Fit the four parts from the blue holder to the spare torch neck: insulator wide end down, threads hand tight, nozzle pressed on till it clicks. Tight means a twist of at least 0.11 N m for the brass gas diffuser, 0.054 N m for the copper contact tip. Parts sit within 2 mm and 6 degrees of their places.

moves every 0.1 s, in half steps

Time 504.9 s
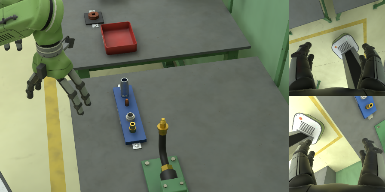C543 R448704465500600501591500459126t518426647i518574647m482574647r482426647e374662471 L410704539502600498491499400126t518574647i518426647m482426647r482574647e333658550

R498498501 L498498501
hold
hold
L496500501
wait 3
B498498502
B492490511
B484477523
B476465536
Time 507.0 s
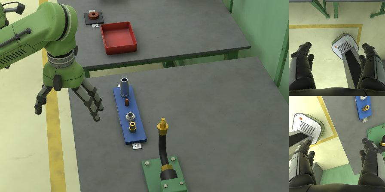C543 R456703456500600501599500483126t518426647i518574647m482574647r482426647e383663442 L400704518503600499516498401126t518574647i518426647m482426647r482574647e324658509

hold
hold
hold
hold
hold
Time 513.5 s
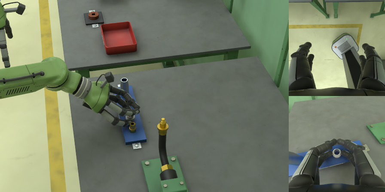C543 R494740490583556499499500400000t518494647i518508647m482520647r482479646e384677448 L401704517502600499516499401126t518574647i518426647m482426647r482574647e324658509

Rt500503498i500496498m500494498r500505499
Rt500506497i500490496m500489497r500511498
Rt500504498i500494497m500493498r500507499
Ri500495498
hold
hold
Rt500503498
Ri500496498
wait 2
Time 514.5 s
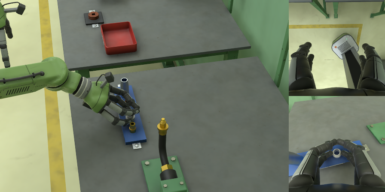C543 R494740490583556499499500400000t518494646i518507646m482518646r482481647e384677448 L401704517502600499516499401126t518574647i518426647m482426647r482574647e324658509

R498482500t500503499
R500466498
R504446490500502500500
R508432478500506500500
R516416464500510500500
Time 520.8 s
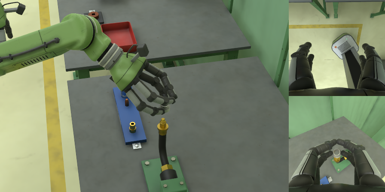C543 R516689445577557471465501406000t518494645i518507646m482518646r482480647e392662445 L401704517502600499516499401126t518574647i518426647m482426647r482574647e324658509

R494540502
R494532502
R496522502
R498518500500500500500
R498518500
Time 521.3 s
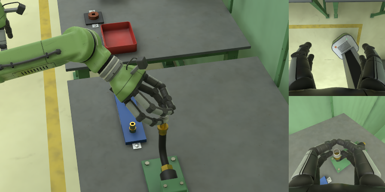C543 R515698446577556471465501406000t518494645i518507646m482518646r482480647e392664445 L401704517502600499516499401126t518574647i518426647m482426647r482574647e324658509

R496518500
R496518500
R496518500
R496516500
R496510500
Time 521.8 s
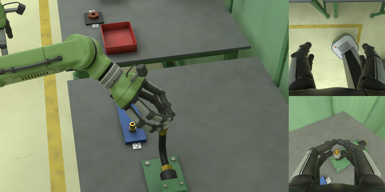C543 R515703446577557471465500406000t518494645i518507646m482518646r482480647e392666445 L401704517502600499516499401126t518574647i518426647m482426647r482574647e324658509

hold
hold
hold
hold
hold
hold
hold
Ri500497498
hold
hold
Ri500497499
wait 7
R498498500t500497500i500502500m500497499r500503499
Rt500487501i500512501m500503500r500498499
Rt500480501i500519501m500507500r500494500
Rt500483501i500518501m500508500r500494500
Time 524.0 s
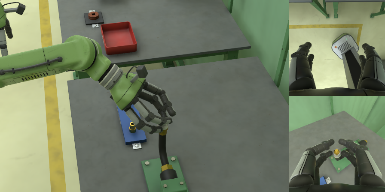C543 R515704446577557471465500406017t518483646i518516646m482520646r482479646e392666445 L401704517502600499516499401126t518574647i518426647m482426647r482574647e324658509

hold
Ri500505500m500503500
hold
hold
Rt500501500i500499500
R498494498
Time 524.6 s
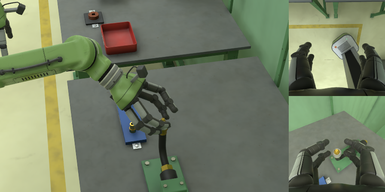C543 R515703446577557471465500406037t518474647i518527647m482526646r482474647e392666445 L401704517502600499516499401126t518574647i518426647m482426647r482574647e324658509

R498478498
R496460500
R492450506504500506500
R488452514508500512500
R482466524512498520500
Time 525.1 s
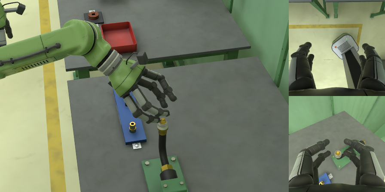C543 R514694448574562474465502406036t518474647i518526647m482526646r482474647e392662445 L401704517502600499516499401126t518574647i518426647m482426647r482574647e324658509

R474486532516498526500e520482506
R472500538518500532500e526490508
R470510540518500534500t500502500i500497500m500498500r500502500
R468522542516498536500i500497499r500503499
R466534544516498536500t500505499i500492498m500492498r500508498
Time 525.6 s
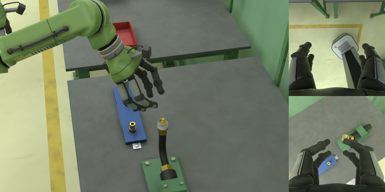C543 R506698458553583485465506406031t518476647i518524646m482525646r482476646e398658447 L401704517502600499516499401126t518574647i518426647m482426647r482574647e324658509

R464550546514500538500t500502500i500498500m500497500r500503500
R464564546512500538500t500503499i500496499m500496499r500504499
R464574548512500538500t500500501i500502501m500501501r500499501
R464580548512500536500r500499501
R466580546510498534500
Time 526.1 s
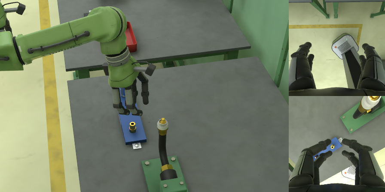C543 R496717471523597495463503407027t518478647i518522646m482522646r482479646e407656451 L401704517502600499516499401126t518574647i518426647m482426647r482574647e324658509

R468576542508498534500
R470562536508500530500
R476548530506500522500
R482534520504500514500
R488522514502500510500
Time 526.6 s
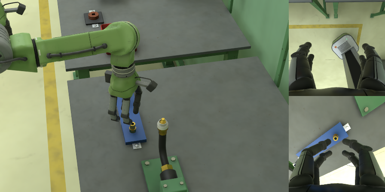C543 R490731479501600499464500407028t518478647i518522646m482522646r482478647e416657455 L401704517502600499516499401126t518574647i518426647m482426647r482574647e324658509

R492508506
hold
hold
R498498500
hold
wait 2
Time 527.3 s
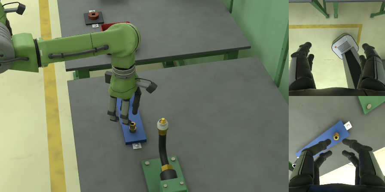C543 R490732480500600500464500407028t518478647i518522646m482522646r482478647e417657455 L401704517502600499516499401126t518574647i518426647m482426647r482574647e324658509

R500514500502500500500
R502528500
R500532500
R500528500
R498528500
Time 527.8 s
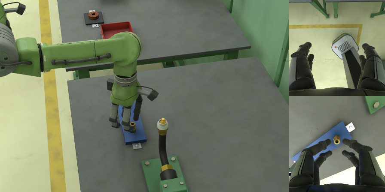C543 R490739480499600500464500407028t518478647i518522646m482522646r482478647e419659456 L401704517502600499516499401126t518574647i518426647m482426647r482574647e324658509

R498526500t500504500i500497500m500497500r500503500
R498520500t500506500i500495500m500495500r500505500
R496514500t500506500r500505500
Rt500506500i500495500m500495500r500505500
R498500500t500506500i500495500m500495500r500505500
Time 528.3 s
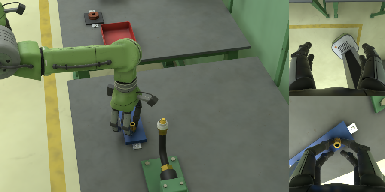C543 R490743480500600500464500407016t518485647i518517647m482517647r482484647e420660456 L401704517502600499516499401126t518574647i518426647m482426647r482574647e324658509

Rt500501499i500495500m500495500r500505500
Rt500500499i500500499m500495500r500505500
Ri500500499m500495500r500505500
Rm500495500r500505500
Rm500495500r500505500
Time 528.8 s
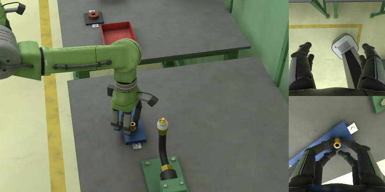C543 R490743480500600500464500407017t518485647i518518646m482510647r482491647e420661456 L401704517502600499516499401126t518574647i518426647m482426647r482574647e324658509

Rm500495500r500505500
Rm500499500r500501500
Rt500505498i500493498m500494497r500506497
Rt500510496i500487495m500488493r500512493
Rt500512496i500483494m500485492r500516492
Rt500511496r500514493
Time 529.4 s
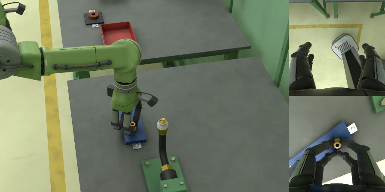C543 R490744480500600500464500407013t518487646i518516646m482506645r482495645e420661456 L401704517502600499516499401126t518574647i518426647m482426647r482574647e324658509

Ri500484494r500514493
hold
hold
R498482500
R498466498500498500500
R502446490500492500500
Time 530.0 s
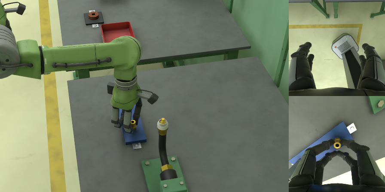C543 R491740480500600500464500407013t518487646i518516646m482506645r482495645e419660456 L401704517502600499516499401126t518574647i518426647m482426647r482574647e324658509

R506434480500486500500
R512418466500478500500
R516410456500470500500
R520404448500464500500
R522406448500462502500e518460482
